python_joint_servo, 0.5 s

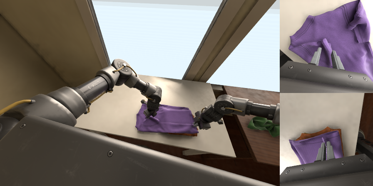R joints 76 44 -117 104 -57 -18 46, 427 -324 92, 0 0 -100, -98 -19 0, 5. L joints 76 -5 -125 82 -55 -10 48, 427 9 57, 0 0 -100, 75 -66 0, 34. Torso joints 882. Base. Head 14 54. Camera 121 18 788, 56 14 -81, 25 -97 0
right.servo_j([1.331, 0.773, -2.035, 1.817, -0.989, -0.315, 0.798])
right.gripper.move(0.005)
left.servo_j([1.319, -0.093, -2.176, 1.431, -0.966, -0.172, 0.831])
left.gripper.move(0.034)
torso.move(0.882)
base.move(0.000, 0.000, 0.000)
head.move(0.249, 0.950)

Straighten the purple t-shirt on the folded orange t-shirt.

right.servo_j([1.325, 0.772, -2.036, 1.816, -0.984, -0.319, 0.797])
right.gripper.move(0.009)
left.servo_j([1.308, -0.098, -2.161, 1.425, -0.980, -0.181, 0.423])
torso.move(0.881)
